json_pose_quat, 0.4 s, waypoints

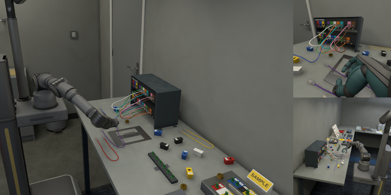R 351 -383 82, -4 68 -73, 100 6 0, 11, tips 14 23 90, 15 56 91, 5 37 62. Base. Camera -11 -1476 706, 44 82 -36, 89 -45 5
{"arm": {"position": [0.351, -0.383, 0.082], "rotation": [0.267, -0.639, -0.676, -0.251], "gripper": 0.011, "thumb": [0.014, 0.023, 0.090], "index": [0.015, 0.056, 0.091], "middle": [0.005, 0.037, 0.062]}, "base": [0.000, 0.000, 0.000]}

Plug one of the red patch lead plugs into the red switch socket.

{"arm": {"position": [0.326, -0.368, 0.022], "rotation": [0.260, -0.657, -0.658, -0.260], "gripper": 0.005, "thumb": [0.015, 0.028, 0.089], "index": [0.015, 0.049, 0.090], "middle": [0.005, 0.037, 0.061]}}
